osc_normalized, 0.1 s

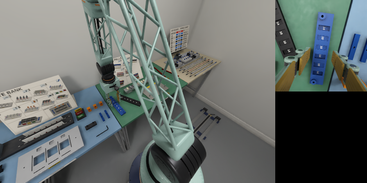R 581 14 63, 0 0 -100, -7 100 0, 64. Camera 45 162 717, 56 -41 -71, -59 -81 0

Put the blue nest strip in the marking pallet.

[0.002, -0.002, -0.013, 0.000, 0.000, 0.000, 0.27]
